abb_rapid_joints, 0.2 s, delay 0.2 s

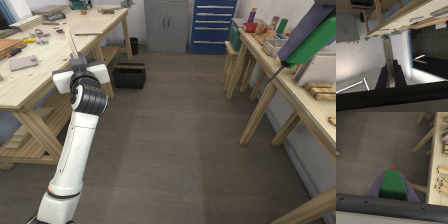R joints 148 50 -121 99 111 -84 43, 499 -281 351, 39 0 -92, -1 -100 0, 42. L joints 28 2 -14 106 133 60 39, 663 300 267, 88 48 -1, -48 88 0, 12. Torso joints 373. Base. Head 0 43. Camera 153 0 497, 73 0 -68, 0 -100 0
T_ROB_R: MoveAbsJ [147.7,49.8,-121.2,99.1,110.9,-83.8,42.6], vmax, fine, tool0;
T_ROB_R: g_MoveTo 41.8;
T_ROB_L: MoveAbsJ [27.8,2.3,-13.7,106.0,133.3,60.1,38.7], vmax, fine, tool0;
T_ROB_L: g_MoveTo 11.6;
Set_torso [372.9];
Set_base [0.0,0.0,0.0];
Set_head [0.0,43.0];

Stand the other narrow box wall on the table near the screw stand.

T_ROB_R: MoveAbsJ [147.8,49.8,-121.2,99.1,111.0,-84.0,42.6], vmax, fine, tool0;
T_ROB_R: g_MoveTo 31.5;
T_ROB_L: MoveAbsJ [27.8,2.3,-13.8,106.0,133.2,60.0,38.7], vmax, fine, tool0;
T_ROB_L: g_MoveTo 0.0;
Set_base [0.2,0.0,-7.4];
Set_head [0.2,43.0];
